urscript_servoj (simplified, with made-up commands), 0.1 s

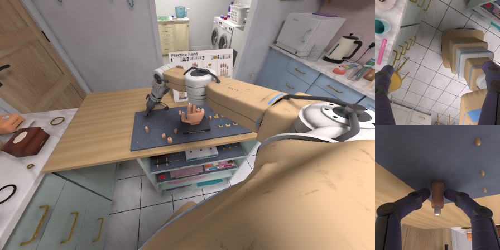R joints 81 10 -93 20 -49 11 -17, 653 -227 33, 45 27 -85, -52 86 0, 19, tips 0 -19 146, 0 17 147. L joints 159 36 -124 113 -84 52 -117, 305 299 336, 0 0 -100, 0 -100 0, 126, tips 0 75 146, 0 -74 147. Torso joints 519. Base. Head -40 48. Camera 81 -50 536, 51 -43 -74, -65 -76 0
right: servoj([1.4189, 0.1806, -1.6145, 0.3575, -0.8613, 0.1970, -0.3031])
right: rq_move(217)
right: set_thumb([0.000, -0.019, 0.146])
right: set_index([0.000, 0.017, 0.147])
left: servoj([2.7788, 0.6309, -2.1629, 1.9748, -1.4630, 0.9032, -2.0403])
left: rq_move(0)
left: set_thumb([0.000, 0.075, 0.146])
left: set_index([0.000, -0.074, 0.147])
set_torso([0.519])
set_base([0.000, 0.000, 0.0000])
set_head([-0.7035, 0.8354])

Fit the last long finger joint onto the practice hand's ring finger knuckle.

right: servoj([1.4139, 0.1941, -1.5962, 0.3802, -0.8573, 0.1760, -0.3090])
right: rq_move(234)
right: set_thumb([0.000, -0.015, 0.146])
right: set_index([0.000, 0.012, 0.147])
set_base([0.000, 0.000, 0.0002])
